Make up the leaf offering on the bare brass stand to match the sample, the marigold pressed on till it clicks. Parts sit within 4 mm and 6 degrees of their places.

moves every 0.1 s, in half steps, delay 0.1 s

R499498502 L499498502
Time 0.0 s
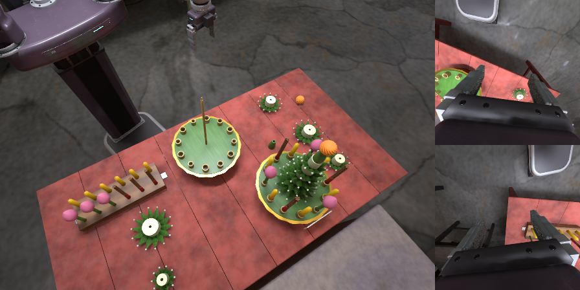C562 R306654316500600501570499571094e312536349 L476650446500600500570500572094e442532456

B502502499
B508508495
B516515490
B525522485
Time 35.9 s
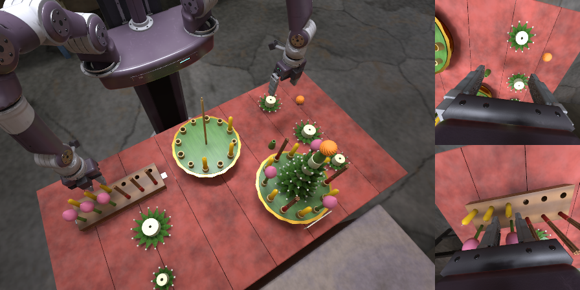C562 R387687311500600500586500551033e388563332 L552666400500600500586500551094e521548418

R503540503
R503546505
R503538503
R503522505
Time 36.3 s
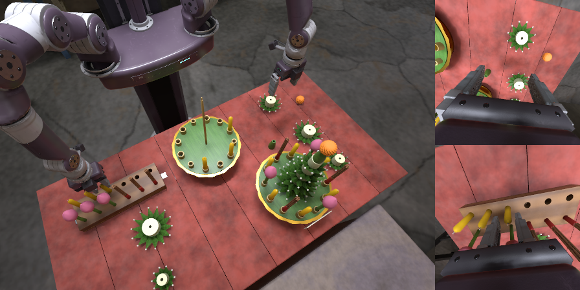C562 R387695312500600500586499551033e388569328 L552666400500600500586500551094e521548418

R499506502
hold
R499498502500500500466
hold
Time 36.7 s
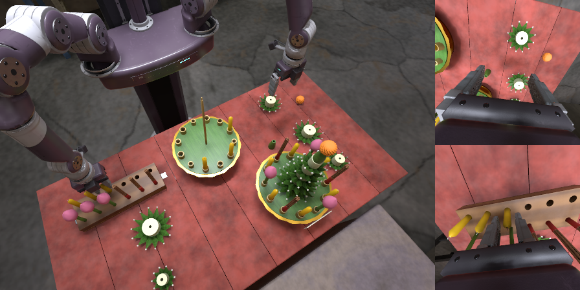C562 R387697312500600500586500551032e388571327 L552666400500600500586500551094e521548418

hold
hold
R499494502
R499474502
R499450502
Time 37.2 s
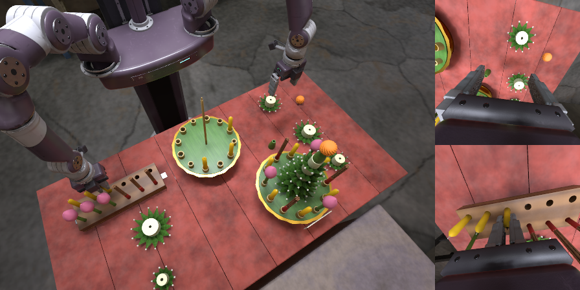C562 R388697312500600500586500551014e388571327 L552666400500600500586500551094e521548418

R499430502
R507422504
R537430516
R568444530
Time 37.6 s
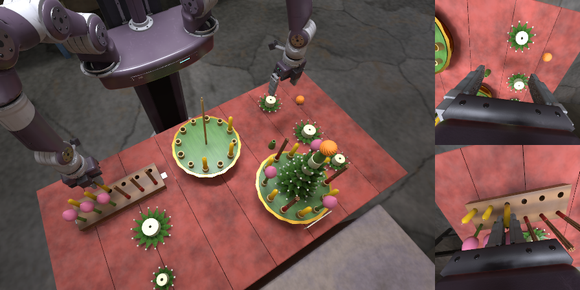C562 R388683312500600499586500551014e389559334 L552666400500600500586500551094e521548418

R589454538
R598464543
R599472545
R600476548
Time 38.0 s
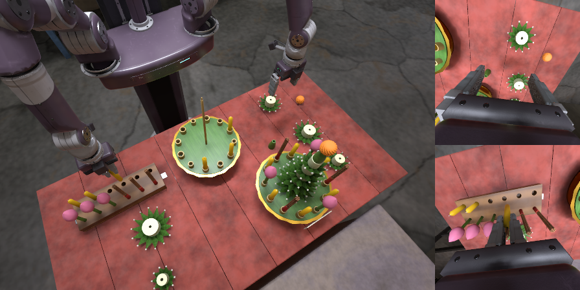C562 R406673319499600499586501550014e402550342 L552666400500600500586500551094e521548418

R602478550
R602480550
R602482550
R600484550
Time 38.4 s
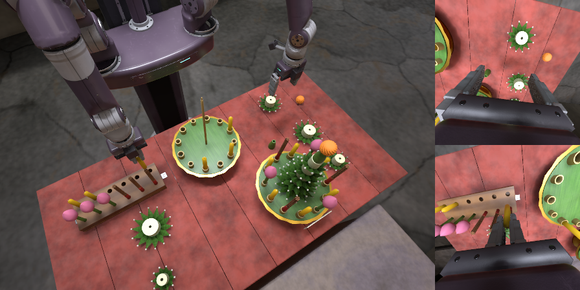C562 R427668329499600499586502551014e417545352 L552666400500600500586500551094e521548418

R596488549
R591490545
R570498537
R547504525
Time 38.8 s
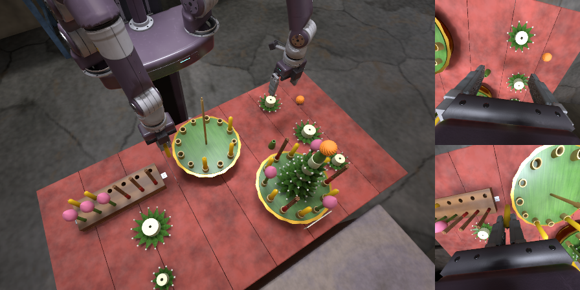C562 R446665338499600499586502551014e428545361 L552666400500600500586500551094e521548418

R521504513
R505500504
hold
hold
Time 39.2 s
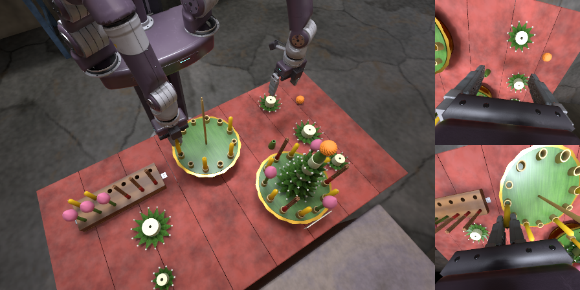C562 R455666342499600500586501551014e432546363 L552666400500600500586500551094e521548418

hold
hold
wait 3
R499514504
R499530504
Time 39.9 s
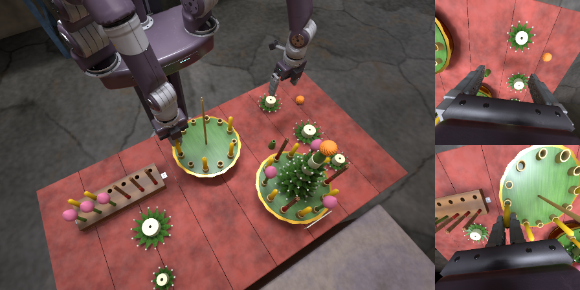C562 R455666342500600500586501551014e432546363 L552666400500600500586500551094e521548418

R497532501
R497528501
R497526501
R497526501
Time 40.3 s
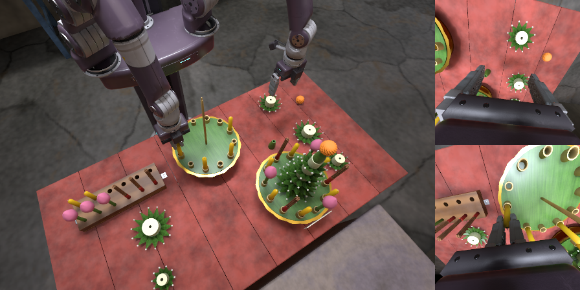C562 R455673342499600500586501551014e436551360 L552666400500600500586500551094e521548418

R497522501
R497518501
hold
hold
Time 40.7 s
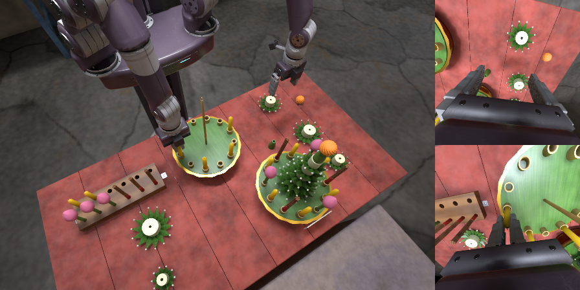C562 R455678343499600500586501551014e438554358 L552666400500600500586500551094e521548418

R498502499501500498520
hold
R497502501500500500500
hold
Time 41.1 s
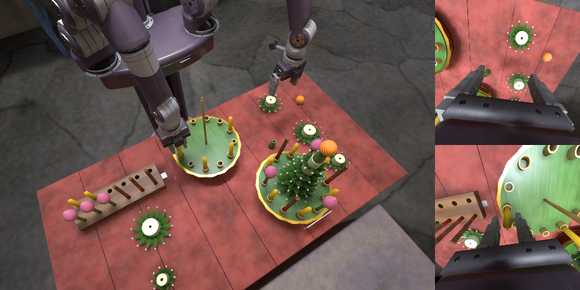C562 R455678342500600500586500551034e438555357 L552666400500600500586500551094e521548418

R497494501
R497476501
R496458499
R487440494500504500500
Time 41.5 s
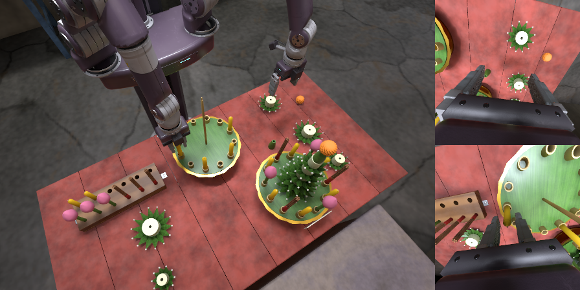C562 R455675342500600500586500551034e437553358 L552666400500600500586500551094e521548418

R476432482500510500497
R454456465498520499500
R433486446498528499500
R422502436498530499500
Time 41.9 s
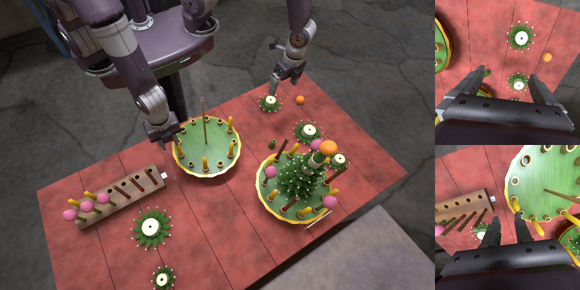C562 R448664337501600499591500541031e428545361 L552666400500600500586500551094e521548418

R420506433498530499500
R422510436497530501500
R421512438497530501500
R424514443499530502500
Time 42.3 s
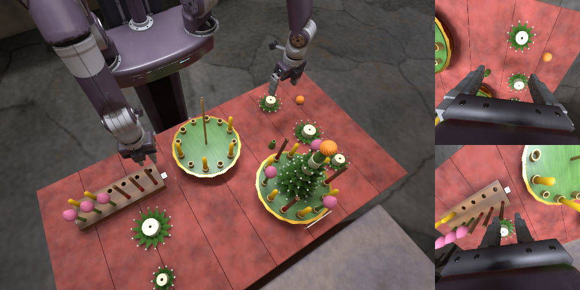C562 R432666323501600498598499520031e418546352 L552666400500600500586500551094e521548418

R429518451503528503500
R450520466503520503500
R469520478501512503500
R484512491499506502500
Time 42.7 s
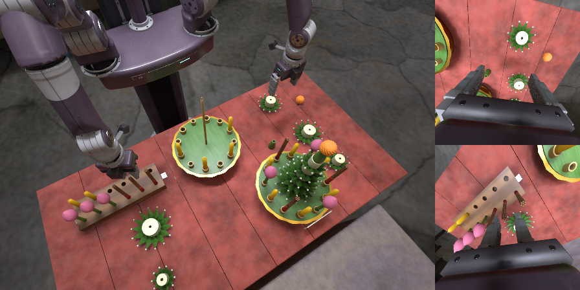C562 R420670313500600500600500503031e411550344 L552666400500600500586500551094e521548418

hold
hold
hold
hold
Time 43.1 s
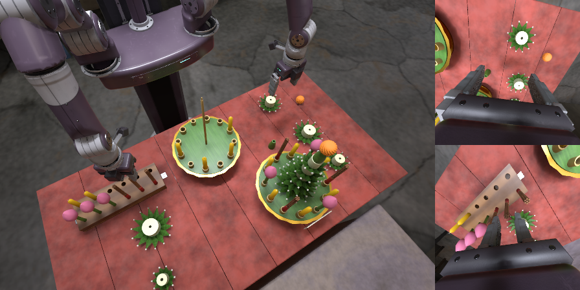C562 R419671313500600500600500501031e410552342 L552666400500600500586500551094e521548418

hold
hold
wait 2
R497520501
R497540501
